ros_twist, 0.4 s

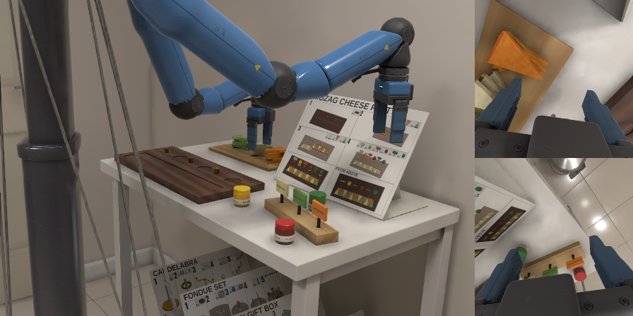R 649 -49 241, 0 0 -100, 0 -100 0, 94. L 445 497 83, 0 -1 -100, -64 -77 1, 85. Base. Camera 131 -1271 520, 13 96 -26, 99 -13 2

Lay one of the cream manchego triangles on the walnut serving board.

right_twist: {linear: {x: 0.000, y: 0.000, z: 0.000}, angular: {x: 0.00, y: 0.00, z: 0.00}}
right_gripper: {position: 0.094}
left_twist: {linear: {x: 0.041, y: 0.222, z: 0.041}, angular: {x: 0.00, y: 0.01, z: -1.05}}
left_gripper: {position: 0.085}
cmd_vel: {linear: {x: 0.000, y: 0.000}, angular: {z: 0.000}}
